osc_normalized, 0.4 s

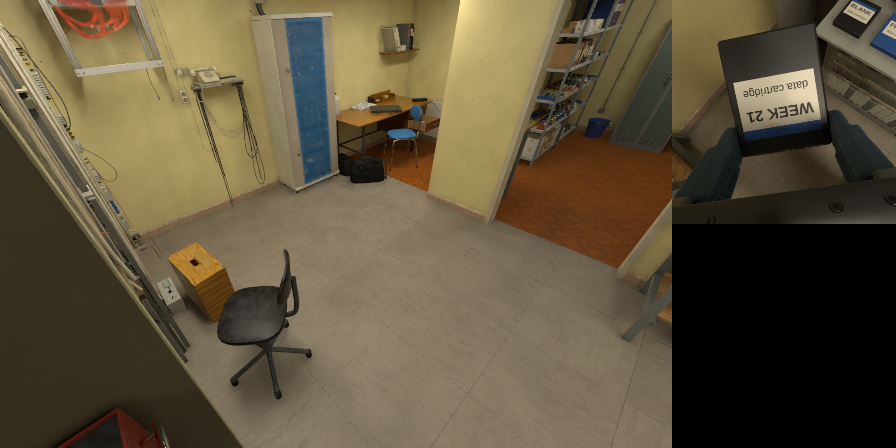R 588 -81 598, 53 -30 -79, -49 -87 0, 79. Base. Camera -1426 -1756 1330, 72 -35 -59, -47 -88 -5

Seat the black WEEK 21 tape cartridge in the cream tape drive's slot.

[0.001, -0.003, -0.001, 0.000, 0.000, 0.000, -0.48, 0.368, 0.010, -0.015]
